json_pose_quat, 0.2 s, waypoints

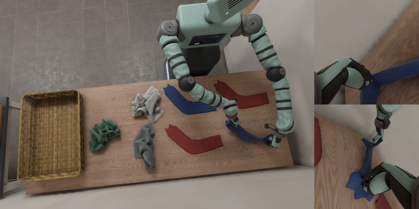R 586 150 65, 0 0 -100, 80 60 0, 0, tips 14 36 102, 18 48 105, 2 46 104. L 740 353 64, 0 0 -100, -100 5 0, 0, tips 14 -38 103, 19 -47 105, 7 -44 104. Base. Camera 650 -328 1186, -20 1 -98, 10 100 -1
{"right": {"position": [0.586, 0.150, 0.065], "rotation": [0.001, 0.448, 0.894, -0.001], "gripper": 0.000, "thumb": [0.014, 0.036, 0.102], "index": [0.018, 0.048, 0.105], "middle": [0.002, 0.046, 0.104]}, "left": {"position": [0.740, 0.353, 0.064], "rotation": [0.000, -0.689, 0.725, 0.001], "gripper": 0.000, "thumb": [0.014, -0.038, 0.103], "index": [0.019, -0.047, 0.105], "middle": [0.007, -0.044, 0.104]}, "base": [0.000, 0.000, 0.000]}

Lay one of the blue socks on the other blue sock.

{"right": {"position": [0.574, 0.130, 0.076], "rotation": [0.000, 0.444, 0.896, -0.001], "thumb": [0.018, 0.065, 0.084], "index": [0.017, 0.026, 0.094], "middle": [0.004, 0.036, 0.099]}, "left": {"position": [0.726, 0.333, 0.076], "thumb": [0.017, -0.067, 0.085], "index": [0.016, -0.024, 0.093], "middle": [0.004, -0.034, 0.099]}}
